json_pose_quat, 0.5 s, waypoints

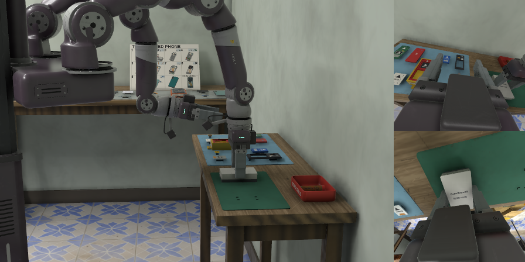R 462 -254 26, 0 -1 -100, -47 -88 1, 57. L 525 -48 146, 88 -44 -18, -45 -89 0, 76. Base. Camera -394 -1396 467, 52 83 -22, 85 -53 0
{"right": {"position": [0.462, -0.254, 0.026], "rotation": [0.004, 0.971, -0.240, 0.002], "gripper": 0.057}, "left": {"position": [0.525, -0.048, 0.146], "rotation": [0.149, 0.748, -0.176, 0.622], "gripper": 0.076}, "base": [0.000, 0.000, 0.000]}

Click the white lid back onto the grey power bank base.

{"right": {"position": [0.462, -0.255, 0.029], "rotation": [-0.002, 0.971, -0.240, 0.004], "gripper": 0.047}, "left": {"position": [0.527, -0.049, 0.144], "rotation": [0.148, 0.749, -0.176, 0.621]}}
